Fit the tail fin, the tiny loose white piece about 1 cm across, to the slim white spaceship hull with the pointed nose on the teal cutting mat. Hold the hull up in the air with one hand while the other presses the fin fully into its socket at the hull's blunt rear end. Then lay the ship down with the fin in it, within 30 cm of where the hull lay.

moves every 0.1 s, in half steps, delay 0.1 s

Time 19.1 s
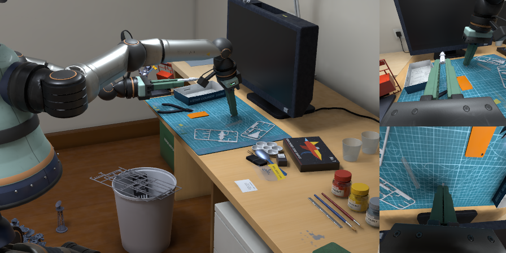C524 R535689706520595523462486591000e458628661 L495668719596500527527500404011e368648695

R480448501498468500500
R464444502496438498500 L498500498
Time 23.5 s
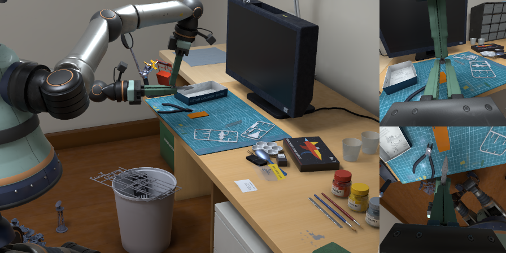C524 R486665703475597499507500400000e443609663 L490669704600500507507500400011e360651700

R500502500
R500500500 L500496500500500498511
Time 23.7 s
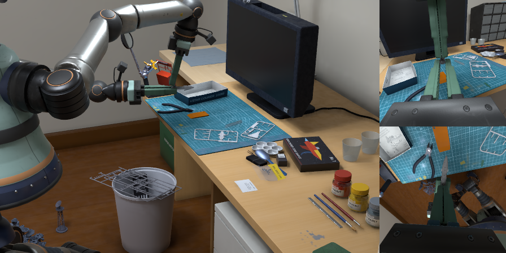C524 R486665703475597499507500400000e443609663 L490669704600500507507500400011e360651700

hold
hold
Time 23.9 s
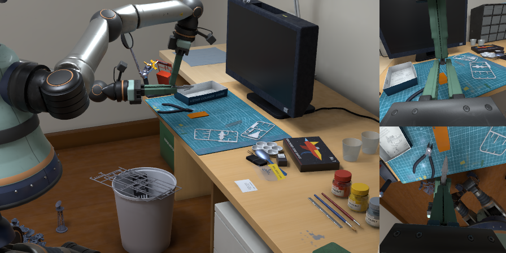C524 R486665703475597498507500400000e443609663 L490668704600499507507500400018e360651700

hold
L496504500
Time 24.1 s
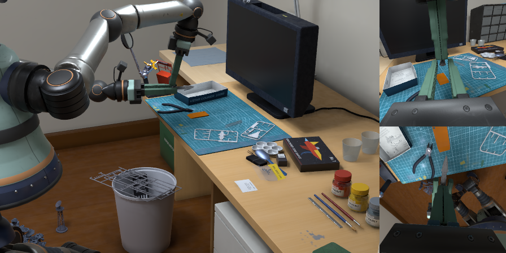C524 R486665703475597498507500400000e443609663 L490668704600499507507500400022e360651700

L484504499500500502500
R502502498 L466502496
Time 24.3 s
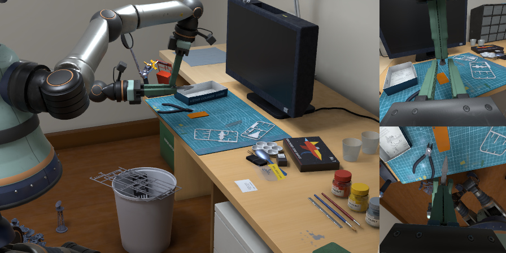C524 R486665703475597498507500400000e443609663 L489669704600500507507500400022e359651701

R514516493500502500500 L444492495e452476535
R531532488500504500500 L428484494e437458543
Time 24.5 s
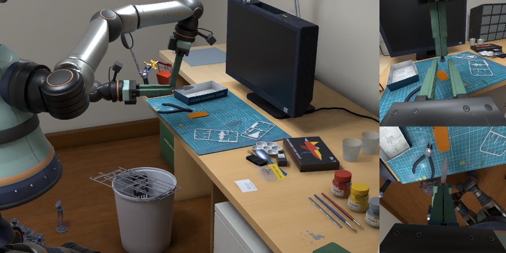C524 R486665703475597499507500400000e443609663 L485668703600500507507500400022e357650702

R547552481498508500500 L436480496e442460535
R559566475498510498500 L450480497e457470524
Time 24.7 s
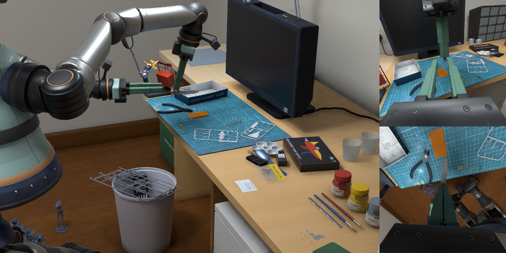C524 R490670702475597499505500400000e445610663 L477667703600500507507500400022e351646707

R557570477498510498500 L476486497e477484511
R545562483500508498500 L492496498498500500500e490496503
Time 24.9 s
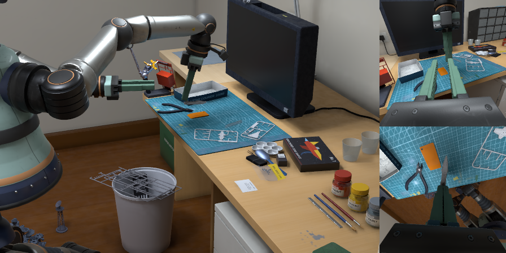C524 R497677699475597499501499400000e450614662 L473665703600500507507500400022e346642710

R527550489 Le500502500
R510536497500502500500 L500500502500500500500
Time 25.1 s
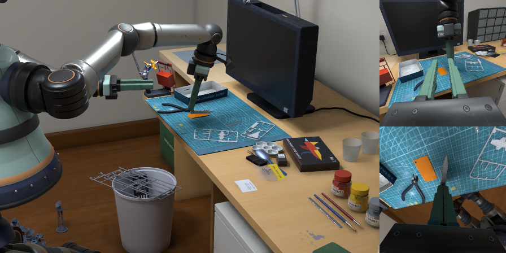C524 R501684697475597499498499400000e453618662 L472664702600500507507500400022e345642710

R500522500
R500516500
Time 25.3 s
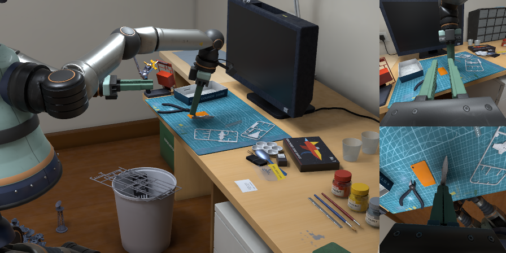C524 R502687697475597499498499400000e455621661 L472664702600500507507500400022e345642710

hold
hold
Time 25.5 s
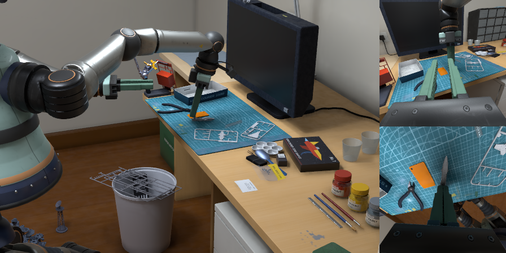C524 R501688697475597499498499400000e455621662 L472664702600500507507500400022e345642710

R500500500
hold
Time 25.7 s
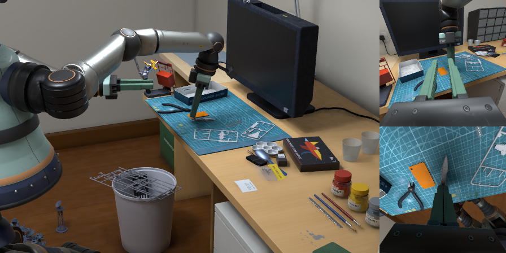C524 R501688697475597499498499400000e455621662 L472664702600500507507500400022e345642710

hold
R500500500500500500514
hold
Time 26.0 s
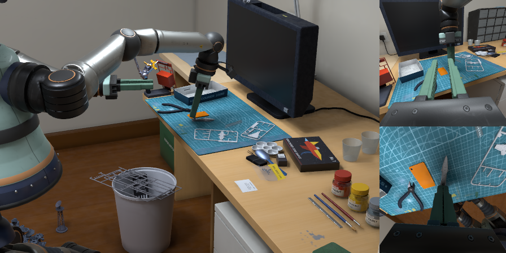C524 R501688697475597499498499400003e455621662 L472664702600500507507500400022e345642710

hold
hold
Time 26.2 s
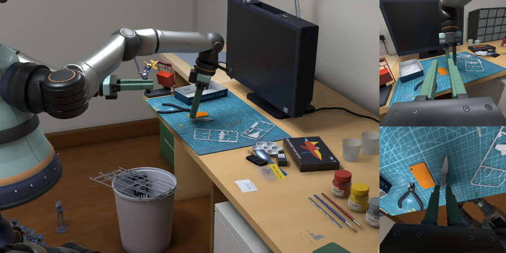C524 R501688697475597499498499400014e455621662 L472664703600500507507500400022e345642710

R502494500
R504482500
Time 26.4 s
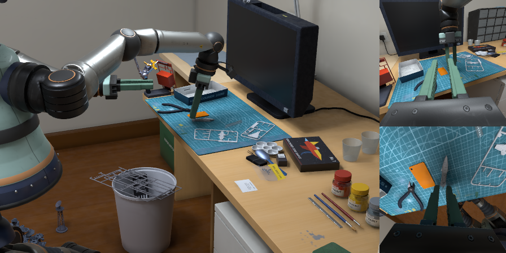C524 R501688697475597499498499400014e455621662 L472664703600500507507500400022e345642710

R506464500
R508444500
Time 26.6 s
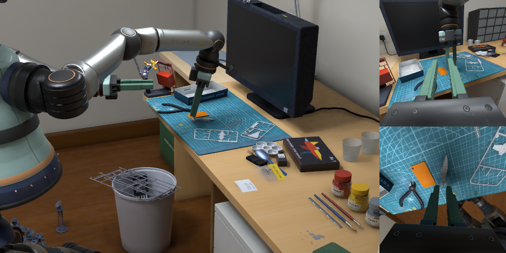C524 R502686697475597499498499400014e455621661 L472664703600500507507500400022e345642710

R512428501
R514422501
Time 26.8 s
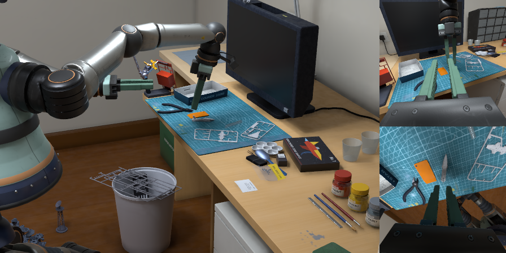C524 R503679697475597499498499400014e456618660 L472664703600500507507500400022e345642710

R512428499
R510444501
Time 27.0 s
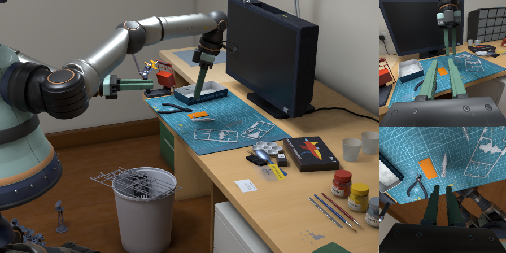C524 R505671697476597499498499400014e459615659 L472664702600500507507500400022e345642710

R506466500
R504486500
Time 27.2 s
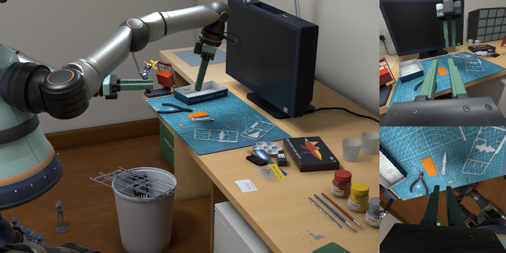C524 R506665697476597499498499400014e461613657 L472664702600500507507500400022e345642710

hold
R500500500
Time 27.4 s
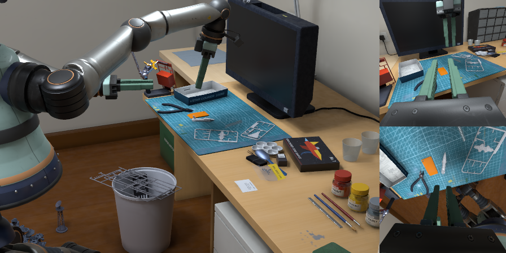C524 R506664697476597499498499400014e462613656 L472664703600500507507500400022e345642710

hold
hold
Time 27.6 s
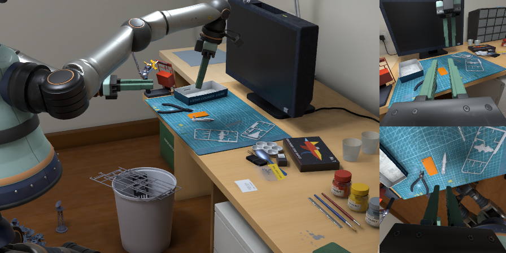C524 R506664697475597499498499400014e463613656 L472664702600500507507500400022e345642710

hold
hold
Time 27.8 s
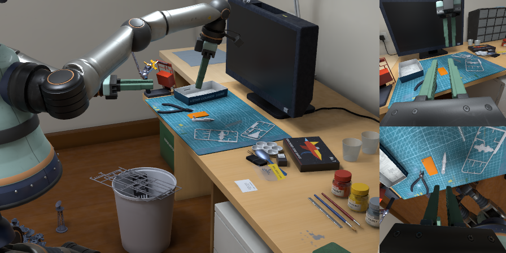C524 R506664697475597499498499400014e463613656 L472664702600500507507500400022e345642710

hold
hold
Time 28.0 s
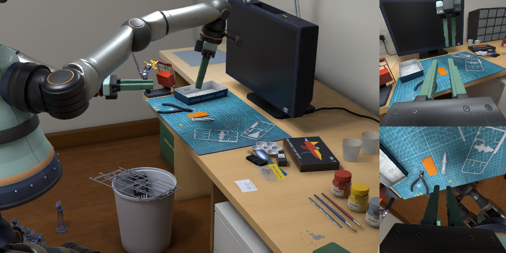C524 R506664697475597499498499400014e463613656 L472664702600500507507500400022e345642710

hold
hold
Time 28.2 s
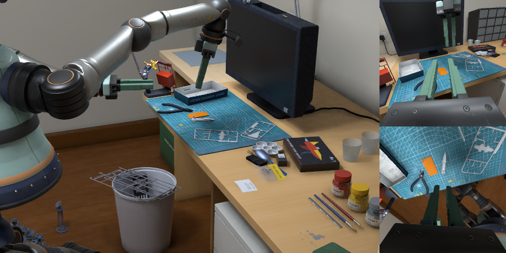C524 R506664697475597499498499400014e463613656 L472664702600500507507500400022e345642710

done
